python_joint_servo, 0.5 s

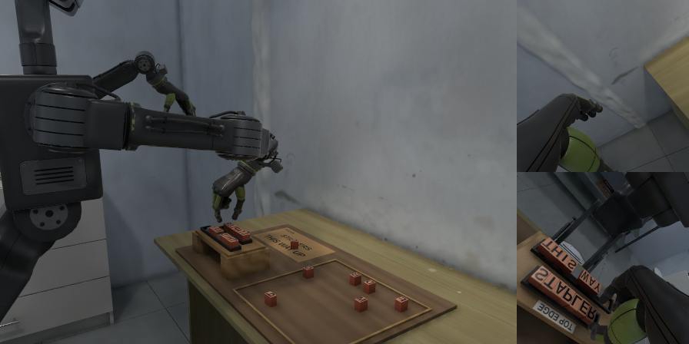R joints 81 5 -96 56 122 -97 -132, 439 10 114, -2 18 -98, -100 0 2, 17, tips 15 24 125, 15 70 126, 7 43 74, -10 40 65, -22 39 59. L joints 84 79 -56 106 77 -85 30, 461 419 354, -1 0 -100, -100 -9 1, 96, tips 15 12 123, 21 -106 124, 4 -106 125, -13 -107 122, -28 -104 102. Torso joints 407. Base. Camera -33 -952 462, 50 84 -20, 86 -52 -1
right.servo_j([1.412, 0.083, -1.672, 0.976, 2.121, -1.694, -2.309])
right.gripper.move(0.017)
right.move_thumb(0.015, 0.024, 0.125)
right.move_index(0.015, 0.070, 0.126)
right.move_middle(0.007, 0.043, 0.074)
right.move_ring(-0.010, 0.040, 0.065)
right.move_little(-0.022, 0.039, 0.059)
left.servo_j([1.460, 1.383, -0.979, 1.854, 1.352, -1.490, 0.518])
left.gripper.move(0.096)
left.move_thumb(0.015, 0.012, 0.123)
left.move_index(0.021, -0.106, 0.124)
left.move_middle(0.004, -0.106, 0.125)
left.move_ring(-0.013, -0.107, 0.122)
left.move_little(-0.028, -0.104, 0.102)
torso.move(0.407)
base.move(0.000, 0.000, 0.000)

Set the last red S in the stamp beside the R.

right.servo_j([1.384, 0.094, -1.606, 0.913, 2.141, -1.535, -2.060])
right.gripper.move(0.020)
right.move_thumb(0.015, 0.022, 0.125)
right.move_index(0.015, 0.071, 0.126)
right.move_middle(0.007, 0.043, 0.073)
right.move_ring(-0.010, 0.040, 0.066)
right.move_little(-0.021, 0.039, 0.059)
